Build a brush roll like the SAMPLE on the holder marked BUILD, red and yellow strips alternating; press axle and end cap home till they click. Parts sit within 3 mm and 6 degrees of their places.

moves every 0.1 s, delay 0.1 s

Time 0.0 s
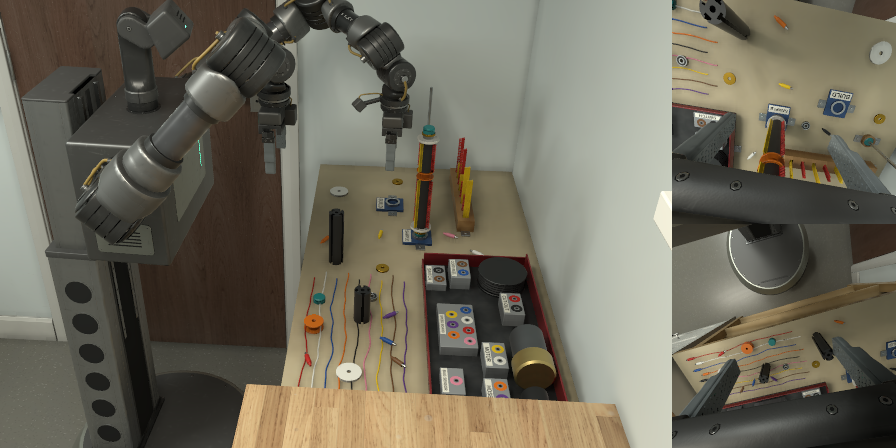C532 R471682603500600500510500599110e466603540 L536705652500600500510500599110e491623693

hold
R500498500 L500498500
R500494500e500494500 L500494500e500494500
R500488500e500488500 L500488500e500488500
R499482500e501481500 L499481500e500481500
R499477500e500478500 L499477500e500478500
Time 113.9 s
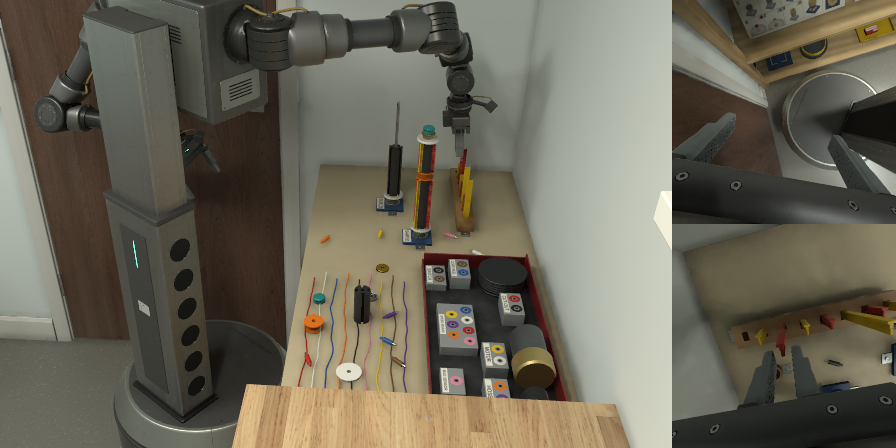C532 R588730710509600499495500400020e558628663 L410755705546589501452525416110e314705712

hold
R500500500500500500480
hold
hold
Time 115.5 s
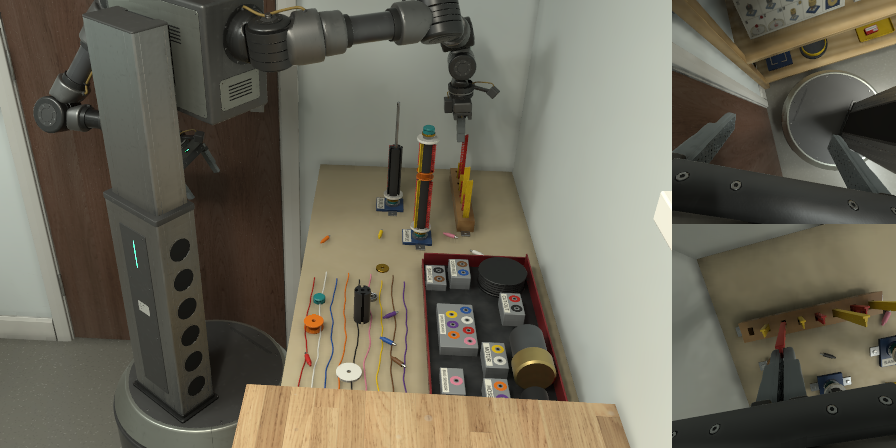C532 R588720709509600499495500400003e559622661 L410755705546589501452525416110e314705712

R493491493500486500500
R485483485500472500500e507488468
R480477480501463500500e507485461
R480478479500462500500e505485463 Le500500501
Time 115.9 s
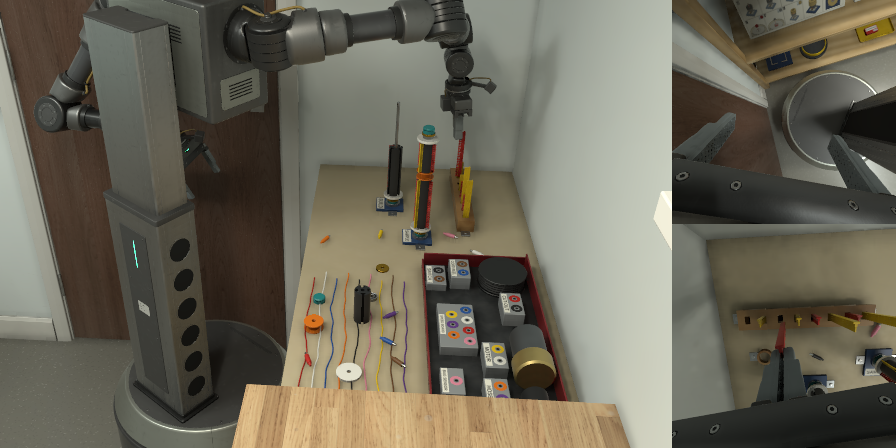C532 R583715705509600502526500403003e561618651 L410755705546589501452525416110e314705712

R480478481500462501500
R481478482500463501500
R480478482499462501500
R480479482499463500500e500493470
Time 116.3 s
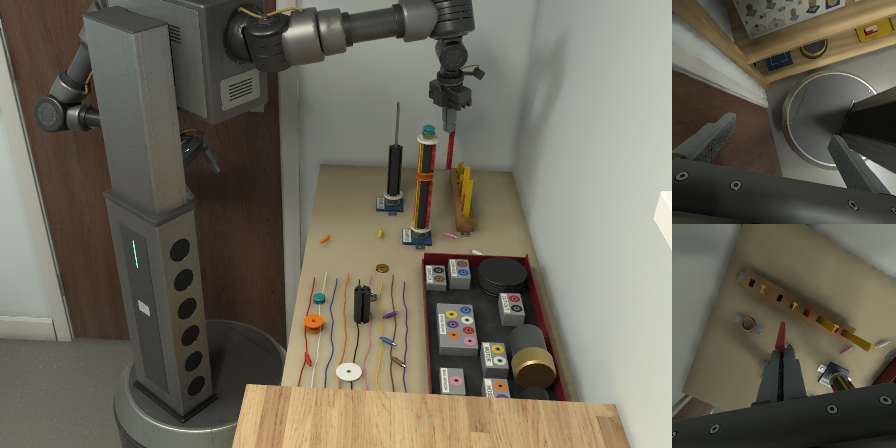C532 R576707698507600506566500425003e562613641 L410755705546589501452525416110e314705713

R481480483500463500500e499494473
R483481483500462500500
R482480484500462501500
R479479484499463501500
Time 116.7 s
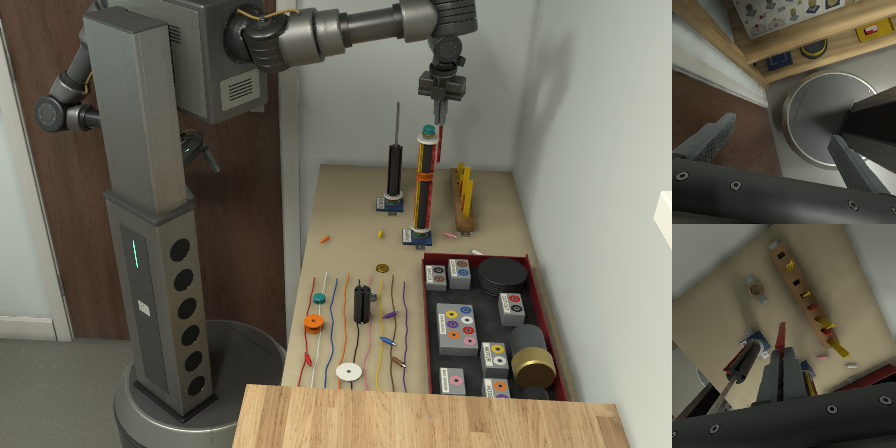C532 R569699691503600509595500468003e561609630 L410755705546589501452525416110e314705713

R475476485500463500500
R472474487500462500500e494484484
R471475492500462500500e494481491
R471477496499462501500e495482497
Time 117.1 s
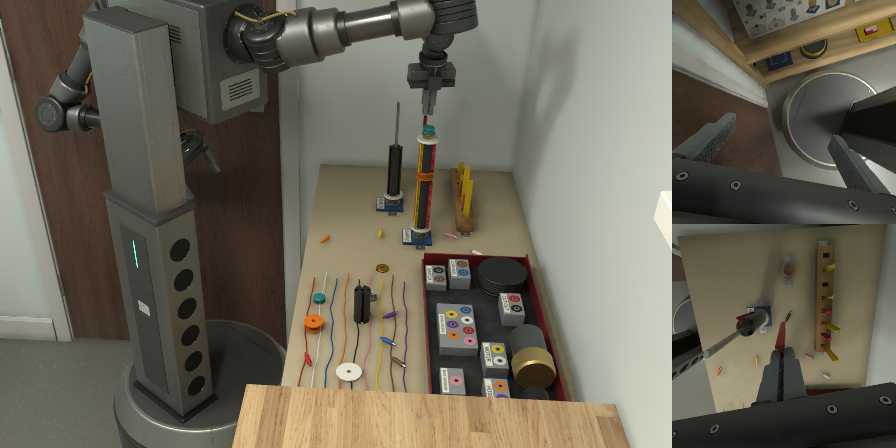C532 R557688685498600509597499526003e559603620 L410755705546589501452525416110e314705713

R473481500499463501500e496485503
R477485502499465500500
R485495502500477500500
R492504501500490500500
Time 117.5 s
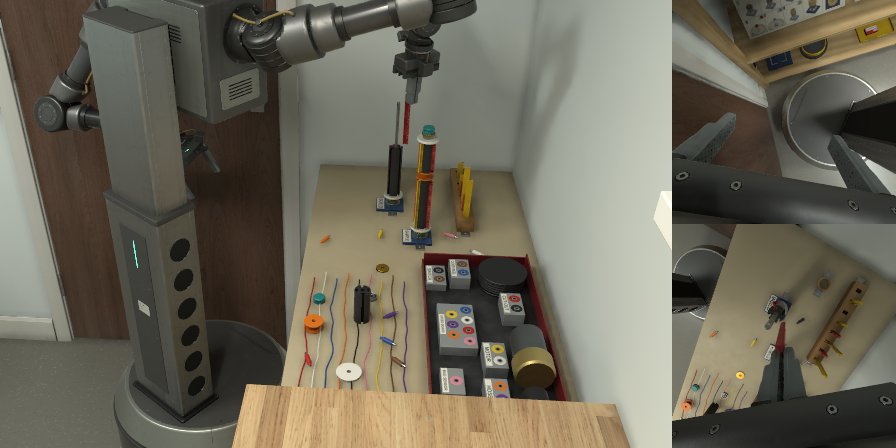C532 R548682686495600507575499566003e558598622 L410755705546589501452525416110e314705713

R497508500
R499507500
hold
R499502500
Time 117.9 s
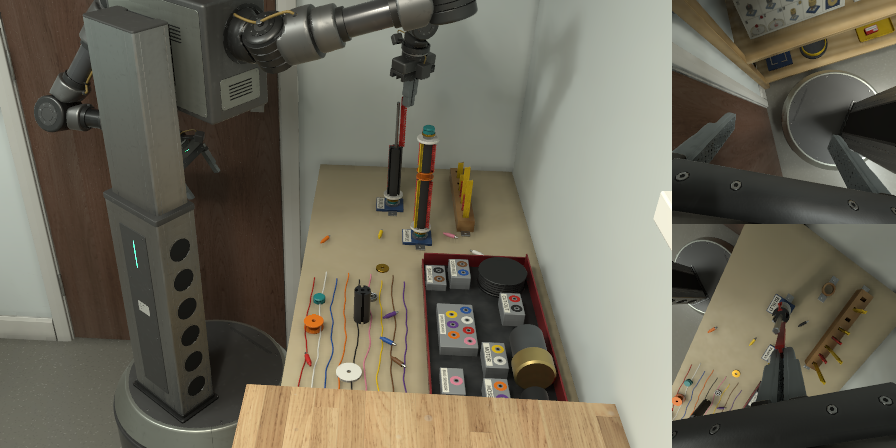C532 R547685685494600507574500567003e558599623 L410755705546589501452525416110e314705713

R499501500
hold
hold
hold
R499500500500503500500
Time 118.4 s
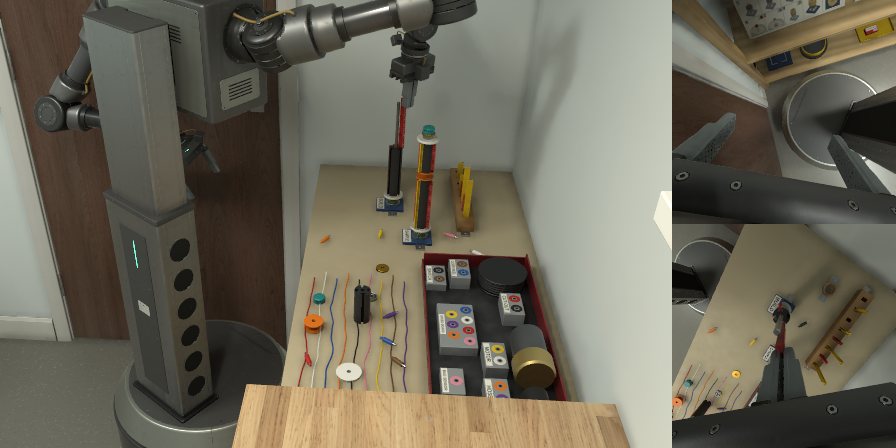C532 R547685685494600507574500567003e558599623 L410755705546589501452525416110e314705713

R498500499500507500500
R497500498500510500500
R497500498500510500500
R499501499500506500500
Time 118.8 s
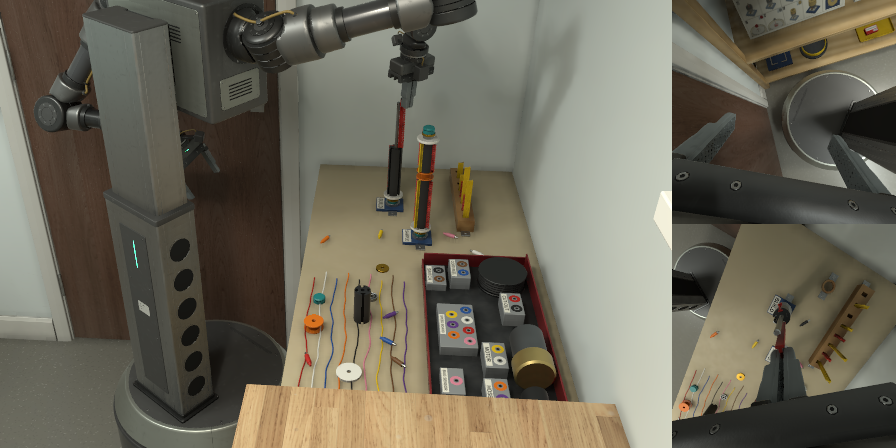C532 R546685685495600507581500559003e558600622 L410755705546589501452525416110e314705713

R500503499
R500505500
R499507500
hold
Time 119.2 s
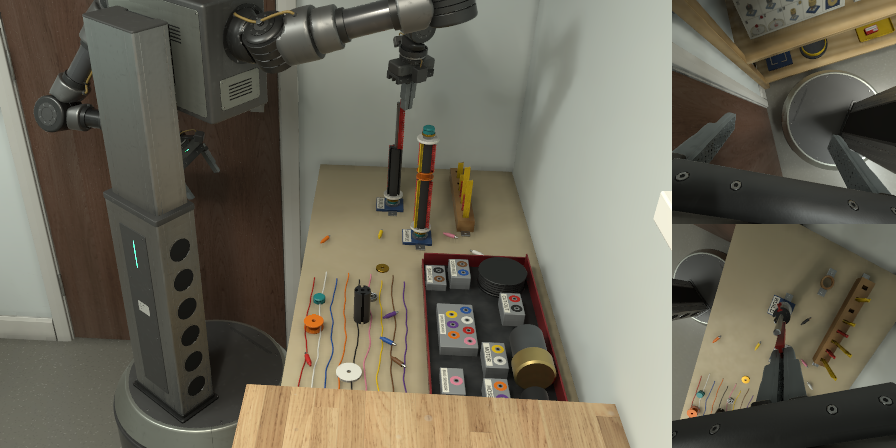C532 R546687685495600507583500556003e559601622 L410755705546589501452525416110e314705713

R500502500
hold
R500500500
hold
R500511500500499500500
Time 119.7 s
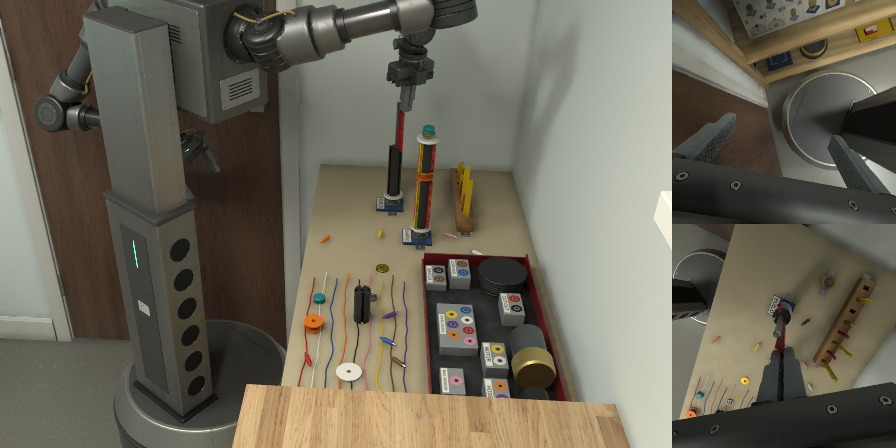C532 R546688685495600507583500556003e559601622 L410755705546589501452525416110e314705713

R501530501500496500500
R502545501500493500500
R502552501500492500500
R502552501501491500500
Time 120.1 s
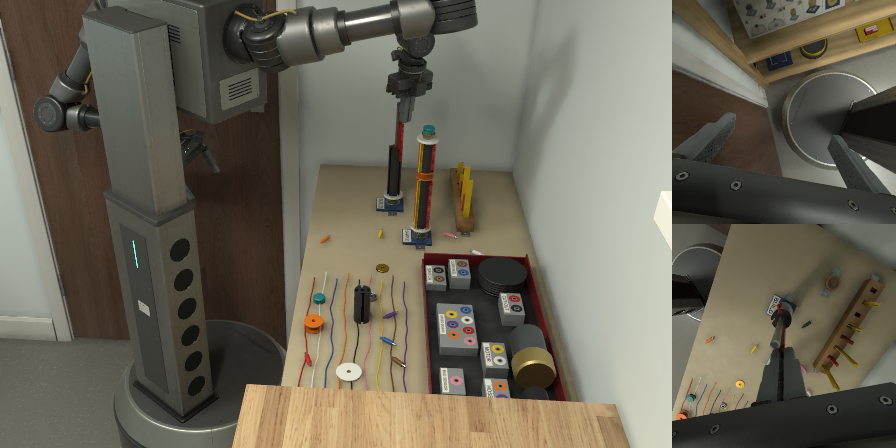C532 R547700685495600506579500562003e561610626 L410755705546589501452525416110e314705713

R501551502501491500500e506536509
R501542501e504535506
R500529500500500500500e503525501
R499515499
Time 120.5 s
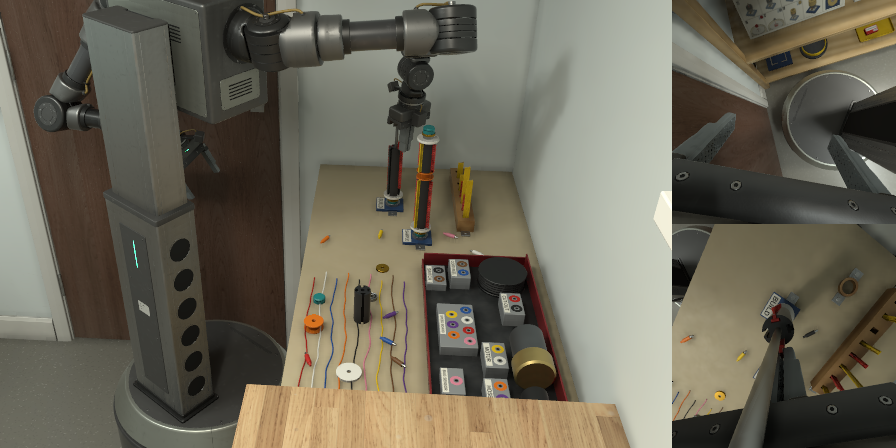C532 R547719686494600506573500569003e563622629 L410755705546589501452525416110e314705713

R499505500500502500500
R499501500
hold
hold
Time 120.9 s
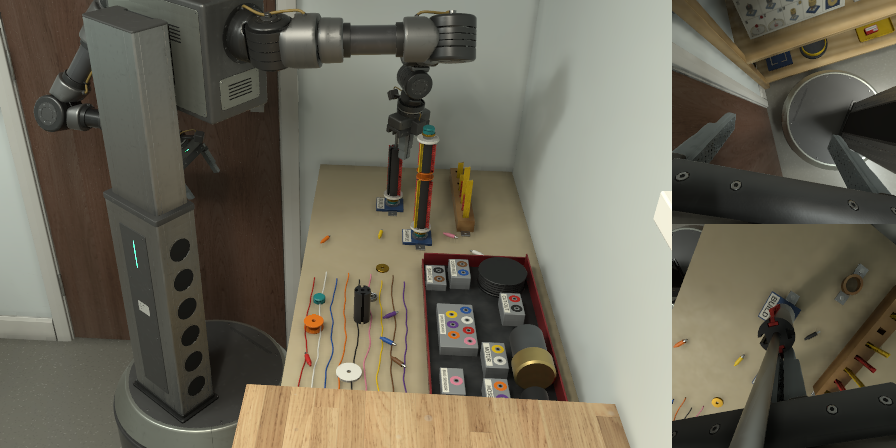C532 R547721685494600506574500567003e563623629 L410755705546589501452525416110e314705713

R500501500500500500511
hold
hold
hold
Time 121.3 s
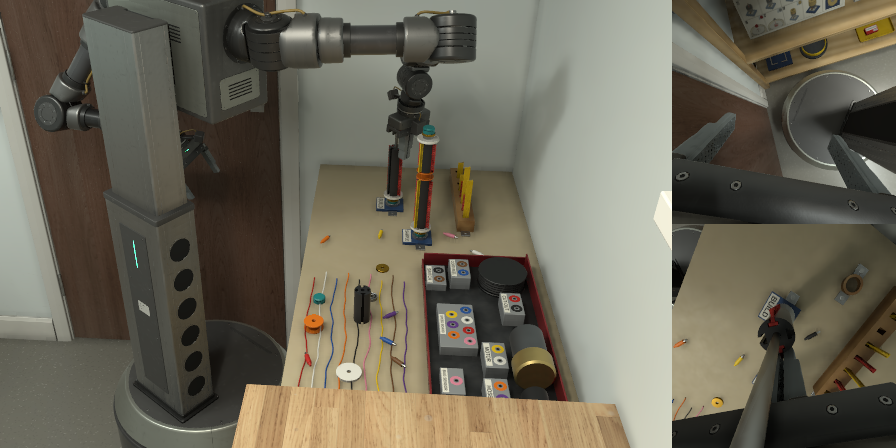C532 R547721685494600506574500567003e563623629 L410755705546589501452525416110e314705713

R500497500
R500483500
R501469499500501500506
R505468499500507500500
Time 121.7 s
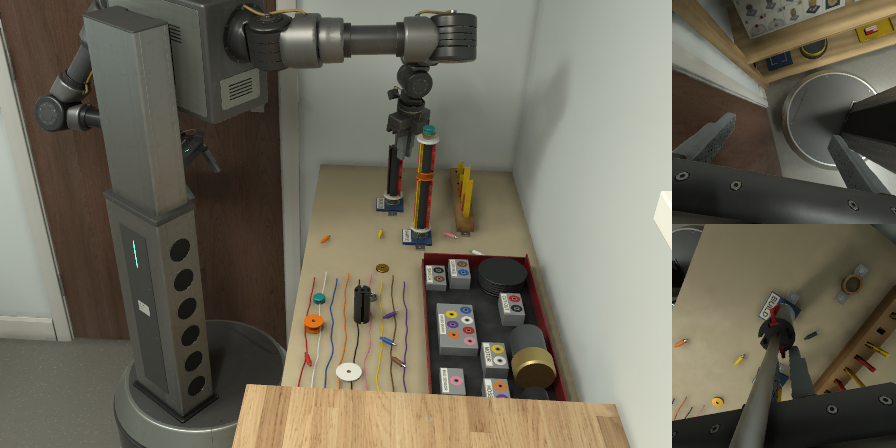C532 R547718685494600507574500567019e563620627 L410755705546589501452525416110e314705713

R509476499500514500500
R515489499500525500500
R520499499500534500500
R523505499500539500500e500502495
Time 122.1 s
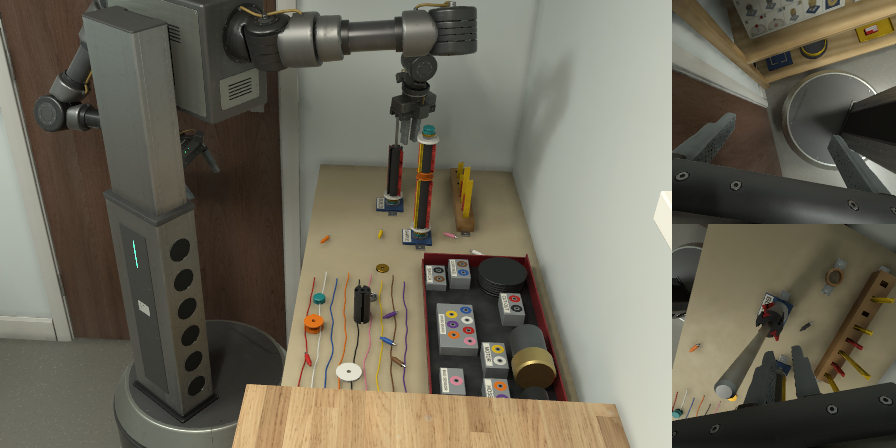C532 R551710685496600508589500547020e562618623 L410755705546589501452525416110e314705713

R523506499500539500500 Le500501497
R523506499500539500500
R522506499500540500500
R523506499500540500500
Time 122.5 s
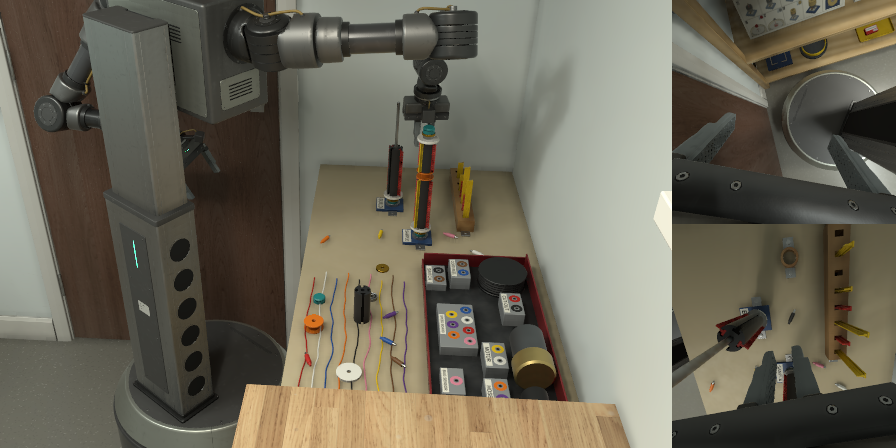C532 R561712685500600509600500494020e562620622 L410755705546589501452525416110e314705712

R523507498500539500500e500502504
R523506498500540500500 Le500500500
R523505499500540499500
R523505499500540499500
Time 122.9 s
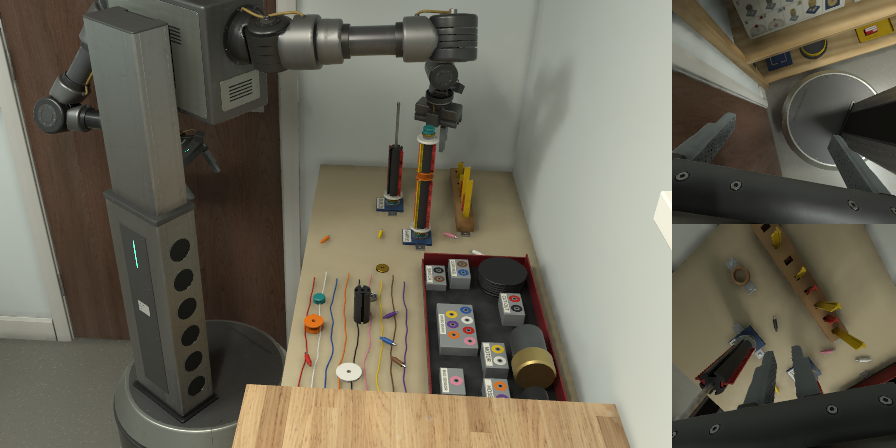C532 R570715684504600507582501442020e562621624 L410755705546589501452525416110e314705712

R522507498500539500500
R522506498500539500500
R522506498500539500500
R520506498500540500500
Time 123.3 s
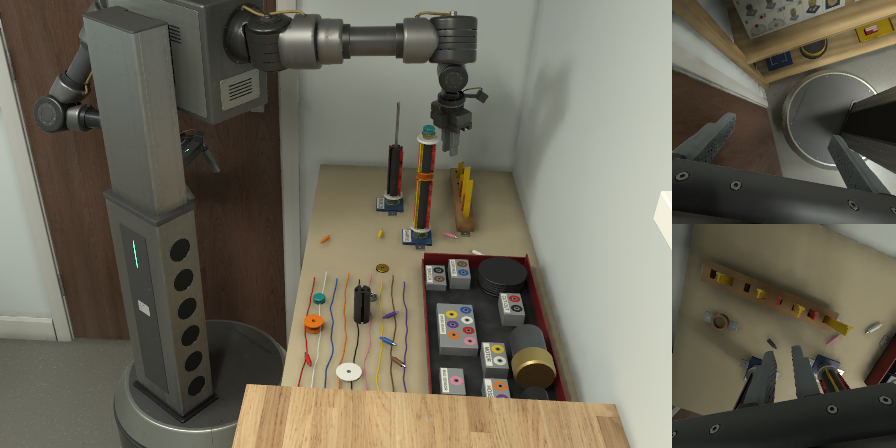C532 R579717683508600504540500408020e563624627 L410755705546589501452525416110e314705712

R517508499500537500500
R513515499500526499500
R510520499500514499500
R506516499
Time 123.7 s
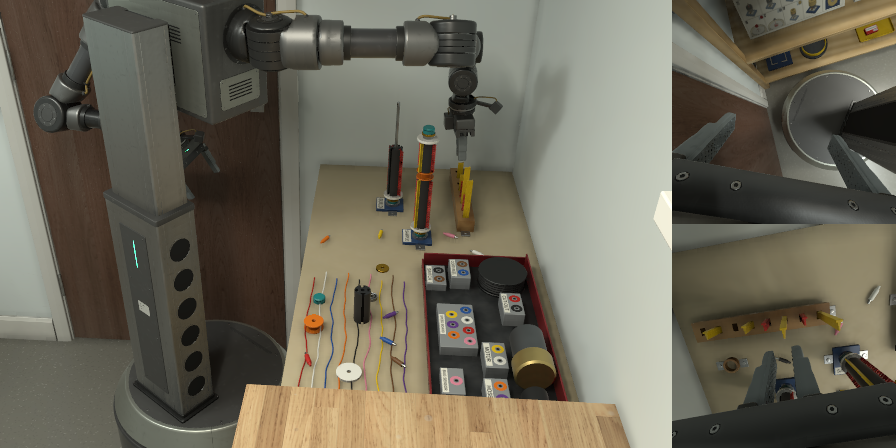C532 R585722683509600500497500400020e563628631 L410755705546589501452525416110e314705712

R502507500500501500500
R500501500
hold
hold
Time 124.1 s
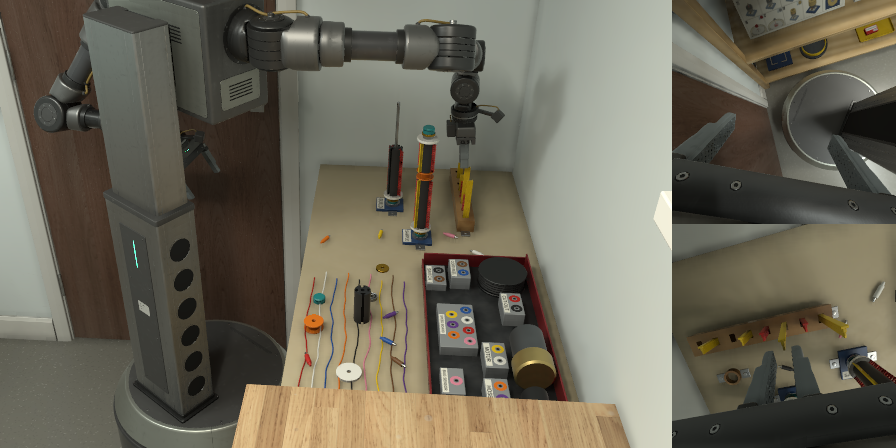C532 R586725683509600500495500400020e563629631 L410755705546589501452525416110e314705712

R500509499
R499517499
R499516499
R500509500
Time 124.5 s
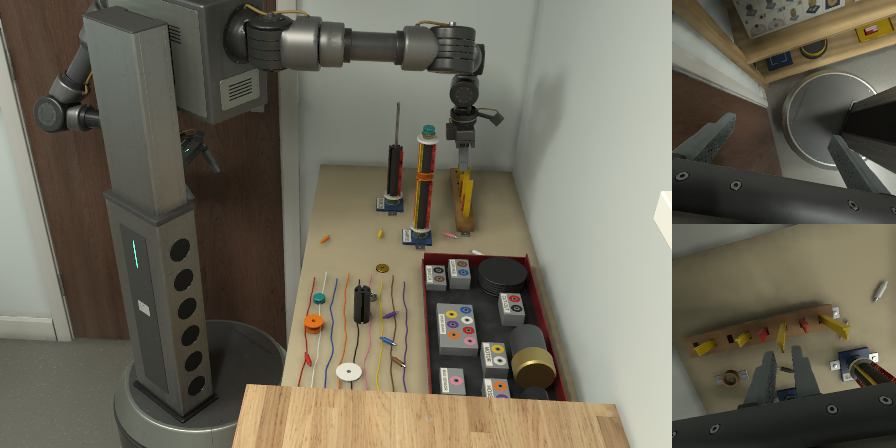C532 R586729682509600500495500400020e563632632 L410755705546589501452525416110e314705712

hold
hold
hold
R500500500500500500480
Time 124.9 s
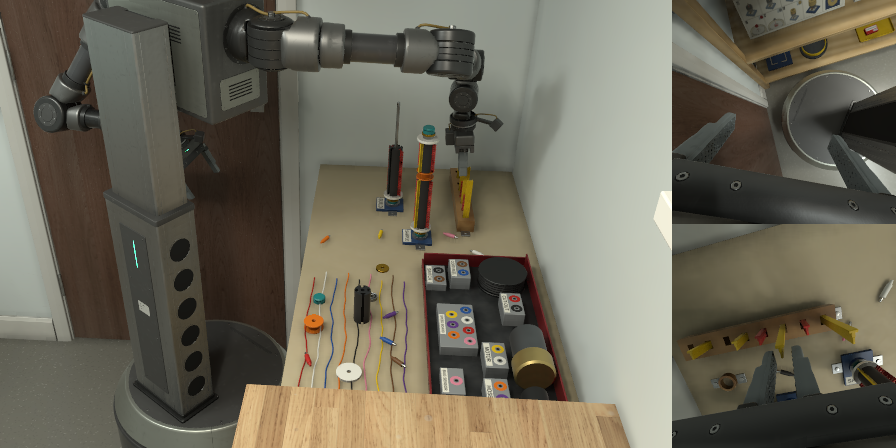C532 R586730682509600500495500400020e563632632 L410755705546589501452525416110e314705712

hold
hold
hold
hold
hold
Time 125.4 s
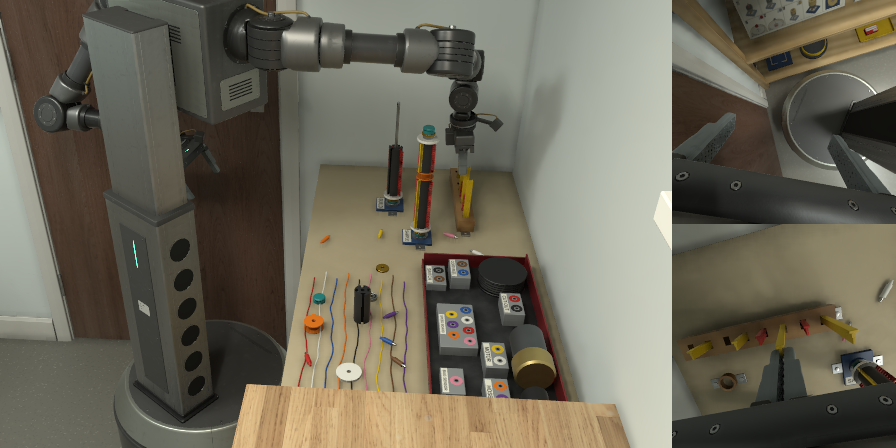C532 R586730682509600500495500400003e563632632 L410755705546589501452525416110e314705712

R500494500
R500485500
R500476500e500483496
R499473500e500483496
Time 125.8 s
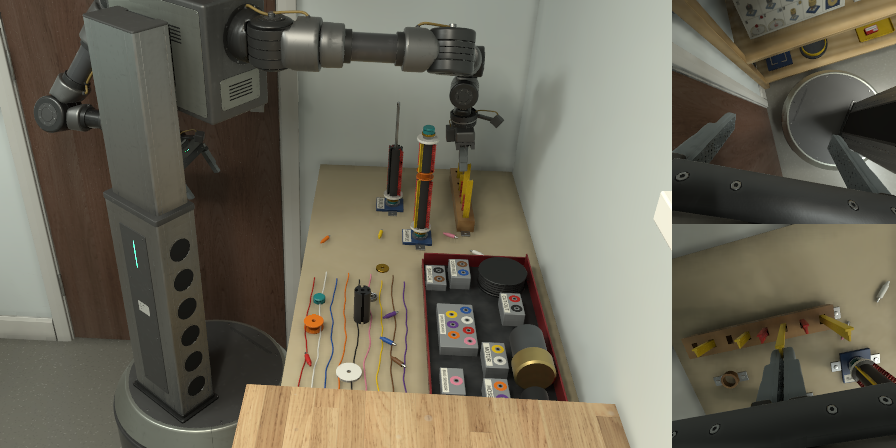C532 R586725682509600500495500400003e563629631 L410755705546589501452525416110e314705712

R499478500
hold
R501497500
hold
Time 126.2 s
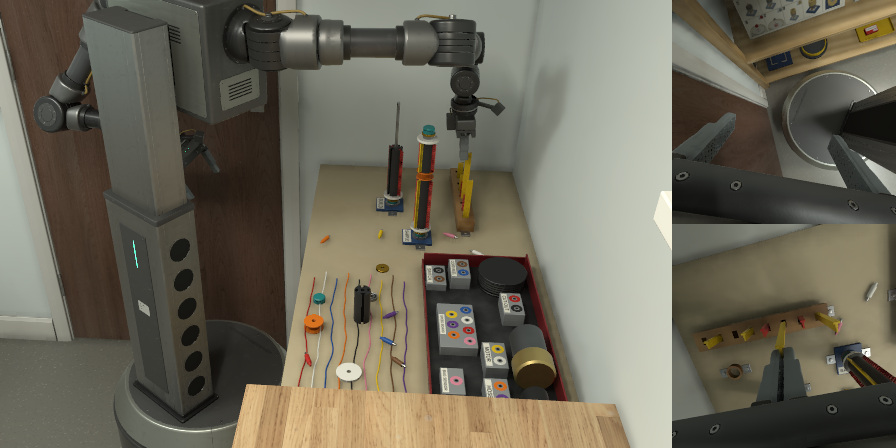C532 R586720682509600500495500400003e563626630 L410755705546589501452525416110e314705712

hold
R493489503500515500500
R486478505500529500500
R482471506500537500500e499480508
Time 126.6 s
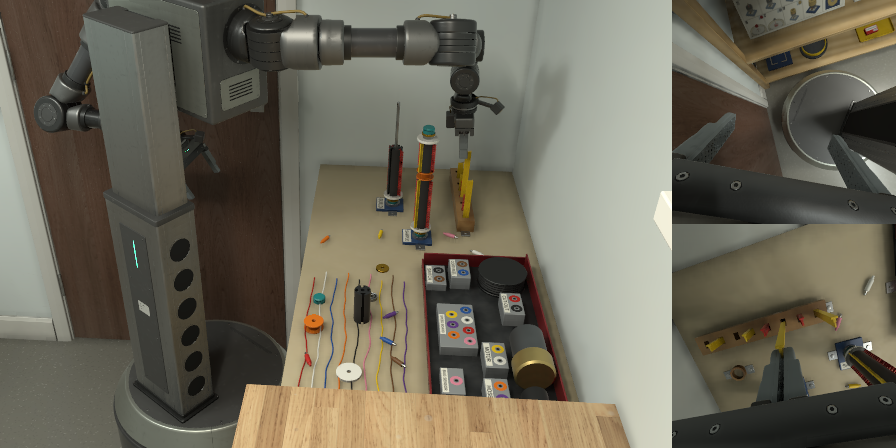C532 R584716683508600499477501403003e563625630 L410755705546589501452525416110e314705712

R482471506499538500500e498470513
R483470506499538500500e497467513
R483471506500538500500e496470511
R483472505500538500500e496475508
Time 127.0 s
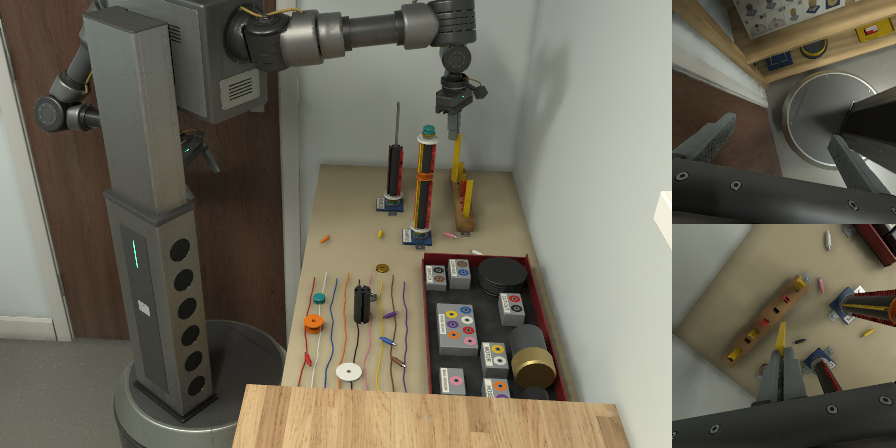C532 R578706685507600495437500423003e562616634 L410755705546589501452525416110e314705713

R482472505500538501500e495475509
R482472506500538501500e494475508
R483474507500538500500e494477507
R483476506500538500500e494480506
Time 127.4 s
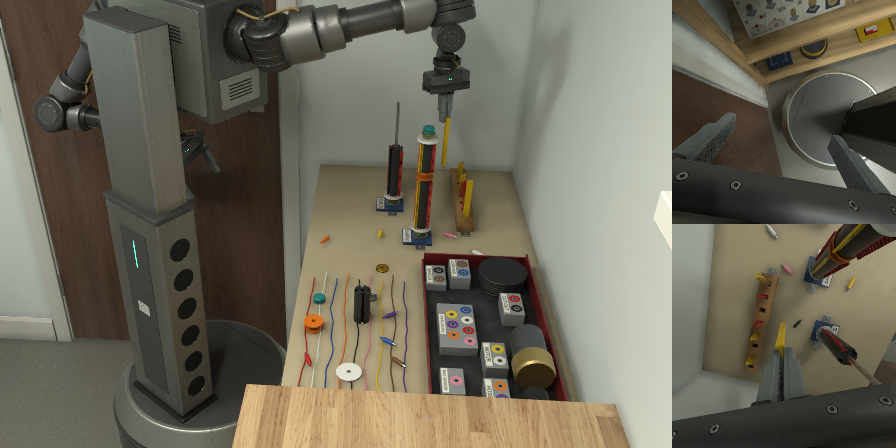C532 R570693688503600492404500471003e560603637 L410755705546589501452525416110e314705713

R483478506500538500500e495483505
R480479507500538501500e494481505
R477479509500538501500e494483505
R473482510500538500500e495487505
